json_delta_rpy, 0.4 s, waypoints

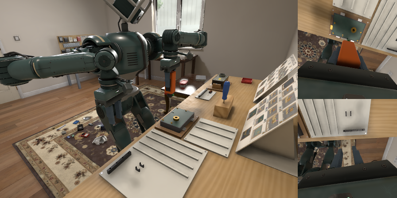R 310 -359 169, 0 0 -100, 18 -98 0, 30. L 344 -38 214, 0 2 -100, 6 -100 -2, 42. Base. Camera 699 -649 454, -57 71 -42, 79 61 -3

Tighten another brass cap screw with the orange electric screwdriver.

{"right": {"position": {"x": 0.1, "y": 0.8, "z": 0.8}, "rotation": {"roll": -0.3, "pitch": 0.1, "yaw": -0.6}}, "left": {"position": {"x": 1.3, "y": -57.2, "z": -2.0}, "rotation": {"roll": -0.2, "pitch": 0.0, "yaw": -2.4}, "grip": 0.29}, "base": {"forward": -0.1, "left": 0.4, "turn_left": 0.0}}
